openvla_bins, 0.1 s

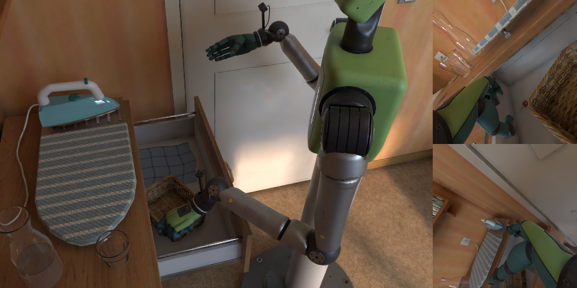R 14 -319 1350, -67 59 -44, -67 -24 70, 96, tips 15 -12 123, 21 106 124, 4 106 125, -13 107 122, -28 104 102. L -135 285 1226, -18 80 58, 92 -6 38, 32, tips 16 -14 111, 16 -78 110, 6 -44 74, -10 -40 66, -21 -39 59. Camera 1175, 0 -73 -68

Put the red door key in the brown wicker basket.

128 128 128 128 128 128 255 128 128 128 128 128 128 128 128 128 128 128 128 128 128 128 126 135 132 131 134 119 74 128 127 128 128 129 128 128 128 128 128 128 128 128 128 128
